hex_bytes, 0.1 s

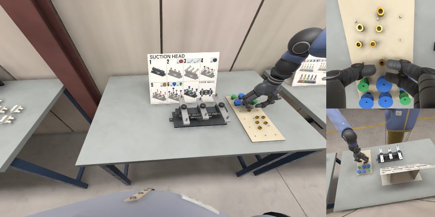R 526 526 469, 1 100 -1, -100 1 9, 17, tips 0 -21 159, 15 19 160, -15 19 160. Base. Camera 576, 0 75 66, 100 1 0

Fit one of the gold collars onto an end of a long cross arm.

8027FE831800800800E37800800800800800800800800800800800800
